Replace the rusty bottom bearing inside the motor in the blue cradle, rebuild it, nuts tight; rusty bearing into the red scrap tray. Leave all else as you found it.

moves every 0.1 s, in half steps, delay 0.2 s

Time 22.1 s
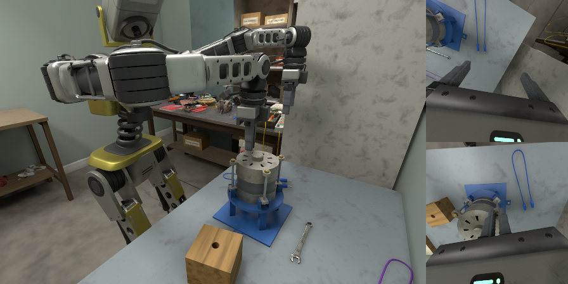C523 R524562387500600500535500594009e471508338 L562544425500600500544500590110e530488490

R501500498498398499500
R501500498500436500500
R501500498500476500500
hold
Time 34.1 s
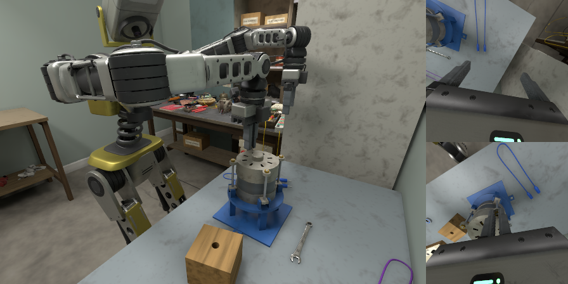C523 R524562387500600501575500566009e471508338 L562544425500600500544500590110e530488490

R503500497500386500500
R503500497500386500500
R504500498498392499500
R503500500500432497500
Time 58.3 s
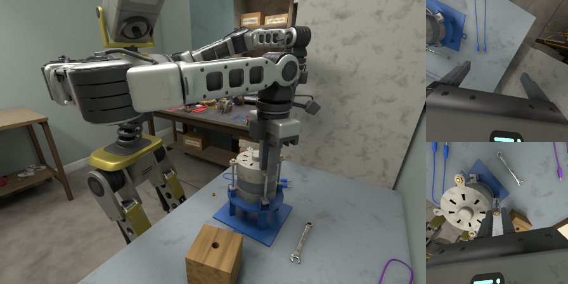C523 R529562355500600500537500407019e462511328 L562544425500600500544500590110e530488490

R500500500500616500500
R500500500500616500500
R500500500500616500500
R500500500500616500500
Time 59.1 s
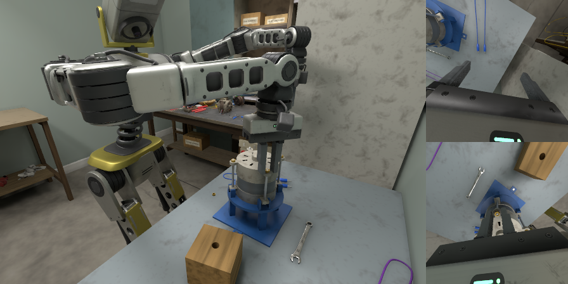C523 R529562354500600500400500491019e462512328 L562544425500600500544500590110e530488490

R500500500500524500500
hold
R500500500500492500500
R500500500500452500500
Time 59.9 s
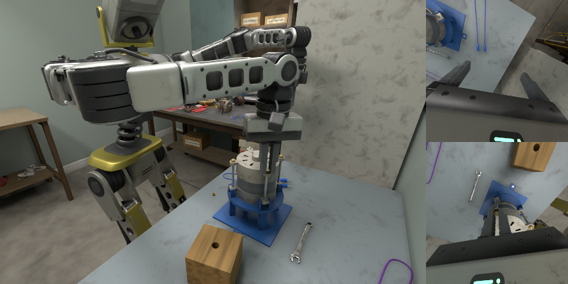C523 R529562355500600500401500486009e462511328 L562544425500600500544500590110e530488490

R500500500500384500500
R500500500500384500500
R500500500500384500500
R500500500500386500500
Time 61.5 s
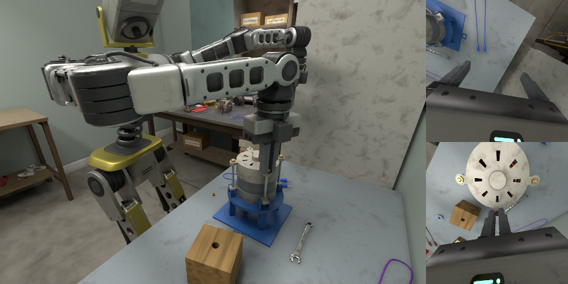C523 R529562355500600500588500548009e462512328 L562544425500600500544500590110e530488490

R501500498500384500500
R501500498500384500500
R501500498501392498500e498492499
R501500498501434498500
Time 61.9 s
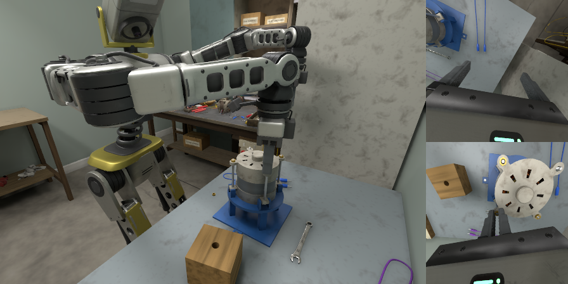C523 R529562355499600500520500598009e462512328 L562544425500600500544500590110e530488490

R501500498500476500500
hold
hold
R501500498498502499510
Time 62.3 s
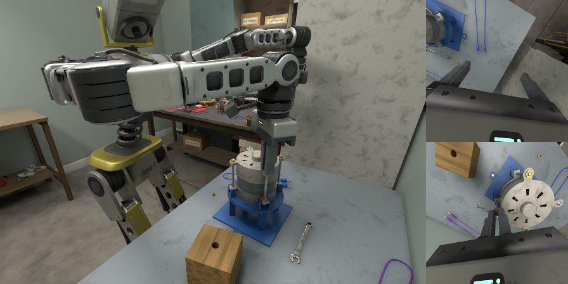C523 R529562355500600500479500598009e462511328 L562544425500600500544500590110e530488490

hold
R500500500500508500500
R499500502500548500500
R499500502500592500500
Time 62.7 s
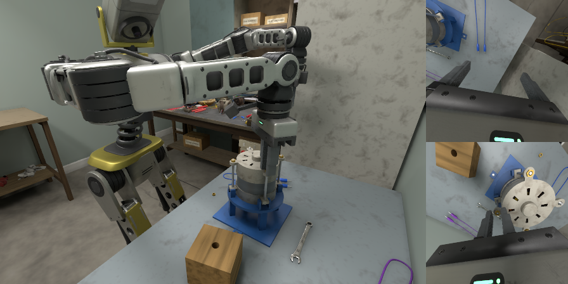C523 R529562354500600500479500598019e462511328 L562544425500600500544500590110e530488490

R500500500500612500500
R500500500500616500500
R502500501500616500500
R502500501500616500500
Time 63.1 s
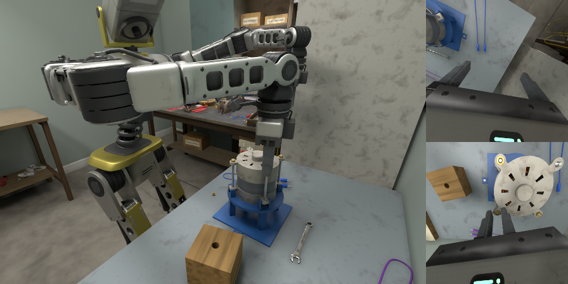C523 R529562355500600500536500593019e462511328 L562544425500600500544500590110e530488490

R500500500501616498500
R500500500501616498500
R498500499500614500500
R500500500500614500500
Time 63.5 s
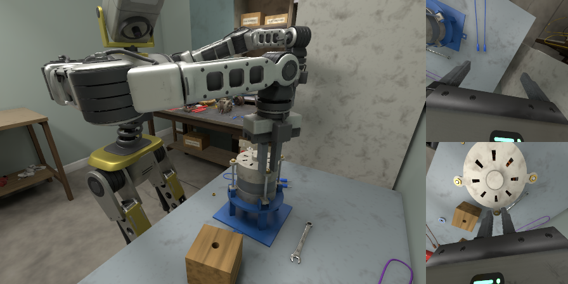C523 R529562355500600500598500522019e462511328 L562544425500600500544500590110e530488490

R500500500500616500500
R500500500500616500500
R500500500500616500500
R500500500500616500500
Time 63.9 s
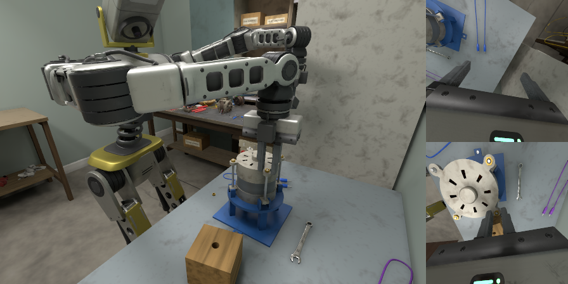C523 R529562355500600500580500440019e462512328 L562544425500600500544500590110e530488490

R500500500500616500500
R500500500500616500500e500496500
R500500500500616500500
R500500500500616500500
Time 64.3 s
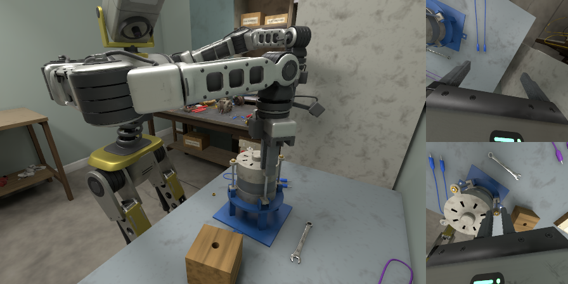C523 R529562355500600500505500400019e462512328 L562544425500600500544500590110e530488490

R500502500500616500500
R500500500500616500500
R500500500500614500500
R500500500500614500500e502490501
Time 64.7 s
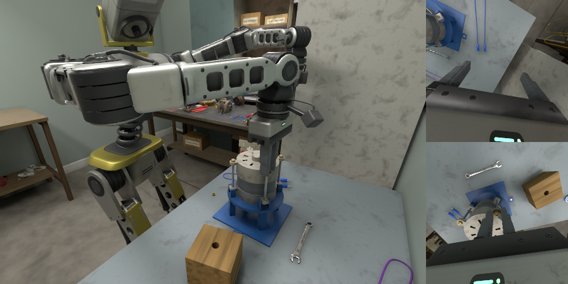C523 R529562355500600500426500432019e462512328 L562544425500600500544500590110e530488490

R500500500500616500500
R500498500500608500481
R500500500500568500500
R500500500500524500500
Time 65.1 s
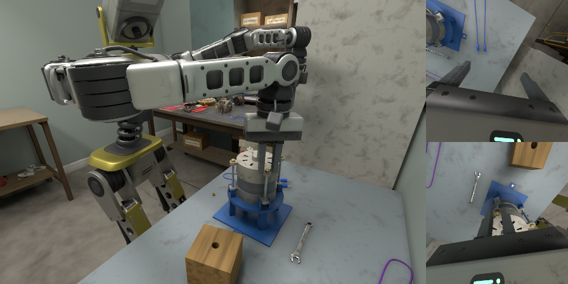C523 R529562355500600500401500512019e462510328 L562544425500600500544500590110e530488490

hold
hold
hold
hold
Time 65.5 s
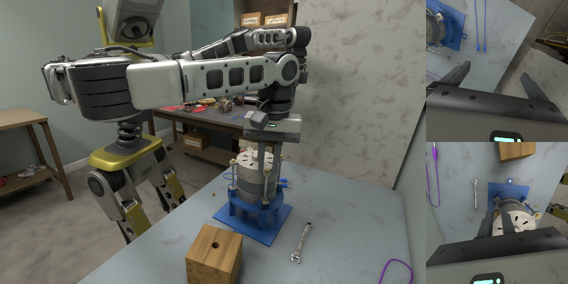C523 R529562355500600500405500531019e462510328 L562544425500600500544500590110e530488490

hold
R500500500500492500500
R500500500500452500500
R500500500500408500500
R500500500500388500500
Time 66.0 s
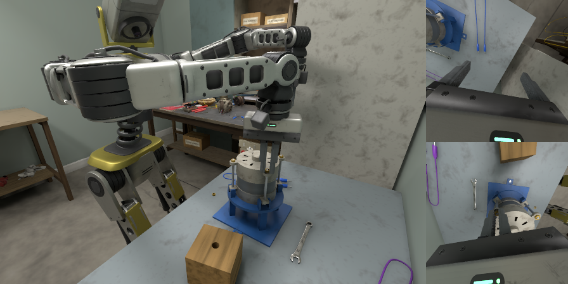C523 R529562355500600500403500524009e462510328 L562544425500600500544500590110e530488490

R500500500500386500500
R500500500500386500500
R500500500500384500500
R500500500500384500500
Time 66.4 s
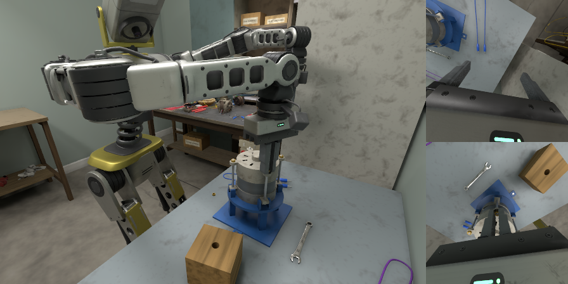C523 R529562355500600500416500445009e462511328 L562544425500600500544500590110e530488490

R500500500500384500500
R500500500500384500500
R498500499500384500500
R498500499500384500500
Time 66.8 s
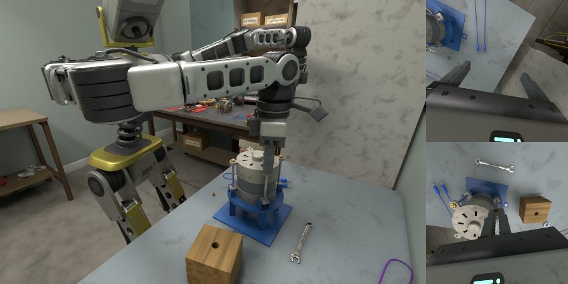C523 R529562355500600500488500401009e462511328 L562544425500600500544500590110e530488490

R498500499500384500500
R498500499500384500500
R498500499500384500500
R498500499500386500500
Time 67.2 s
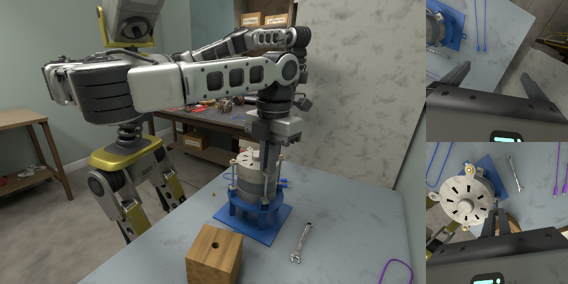C523 R529562355500600500561500420009e462511328 L562544425500600500544500590110e530488490

R500500497500386500500
R500500497500384500500
R500500497500384500500
R501500498500384500500
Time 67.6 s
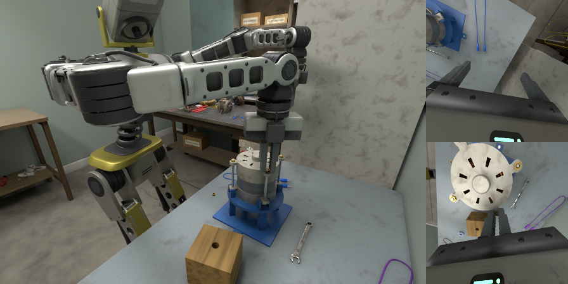C523 R529562355500600500600500506009e462512328 L562544425500600500544500590110e530488490

R501500498500384500500
R501500498498384499500
R501500498498386499500
R501500498500386500500
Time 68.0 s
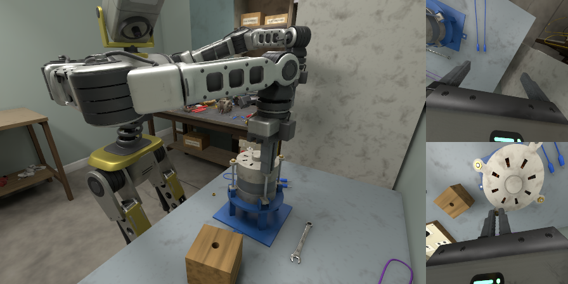C523 R529562355500600500559500580009e462512328 L562544425500600500544500590110e530488490

R501500498500392500500
R501500498500432500500
R501500498500476500500
hold
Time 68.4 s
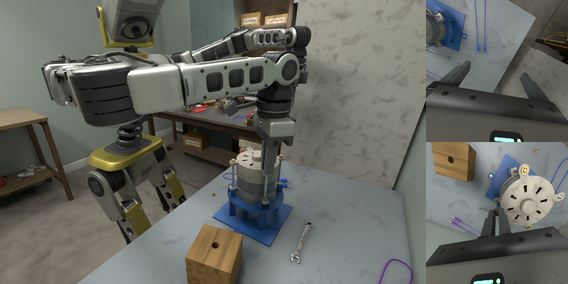C523 R529562355500600500484500599009e462512328 L562544425500600500544500590110e530488490

hold
R501500498500502500510
hold
hold
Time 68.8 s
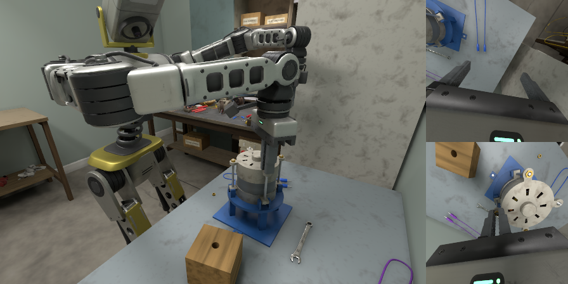C523 R529562355500600500479500598009e462512328 L562544425500600500544500590110e530488490

hold
R500500503498508499500
R500500503498548499500
R500500500500592500500e500494500
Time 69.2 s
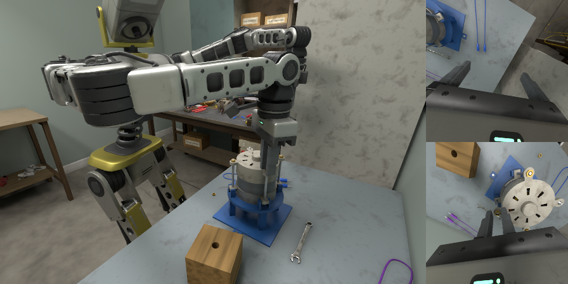C523 R529562354500600500480500598019e462512328 L562544425500600500544500590110e530488490

R500500500500612500500
R500500500500614500500
R500502500500614500500
R500500500501616498500
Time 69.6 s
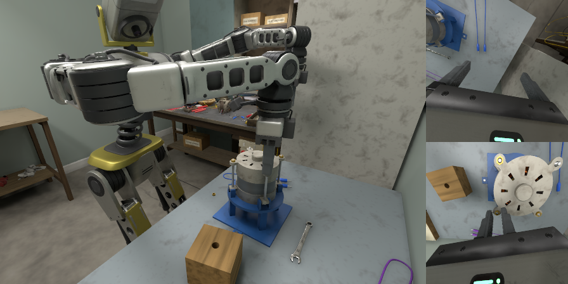C523 R529562355500600499546500589019e462511328 L562544425500600500544500590110e530488490

R500500500501616498500
R500500500500616500500
R500500500500616500500
R500500500500616500500
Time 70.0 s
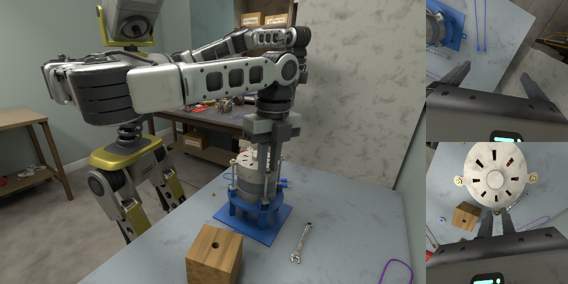C523 R529562355500600500597500522019e462512328 L562544425500600500544500590110e530488490

R500500500500616500500e498494499 Le498500499
R500500500500616500500
R500498500500616500500
R500498500500616500500
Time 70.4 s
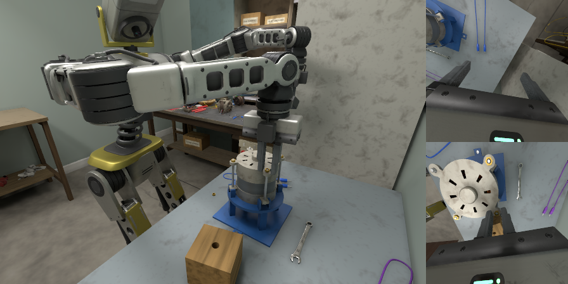C523 R529562355500600500580500439019e462511328 L562544425500600500544500590110e530488490

R500500500500614500500
R500502500500614500500
R500500500500616500500
R500500500500616500500
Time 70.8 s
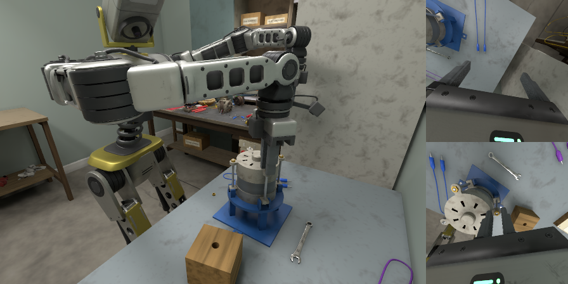C523 R529562355500600500505500400019e462511328 L562544425500600500544500590110e530488490

R500500500500616500500
R500500500500616500500
R500500500500616500500
R500500500500616500500
